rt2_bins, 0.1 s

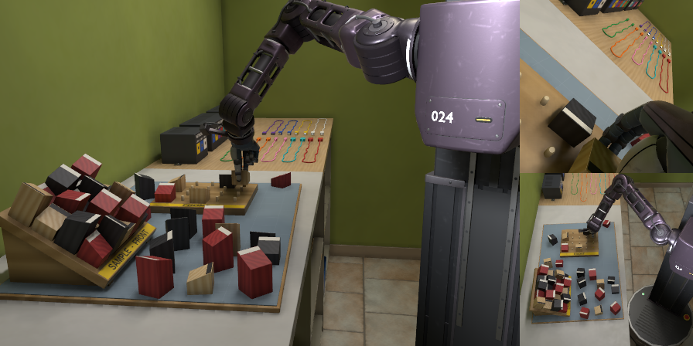R 24 -581 72, 2 0 -100, -83 -56 -1, 34, tips 13 16 104, 19 63 105, 5 63 105, -8 36 47, -18 35 43. Base. Camera 877 276 393, -71 -66 -25, -67 74 -2

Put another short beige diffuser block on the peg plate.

0 128 128 125 128 128 128 194 128 128 128 128 128 128 128 128 128 128 128 128 128 128 128 128 128 128
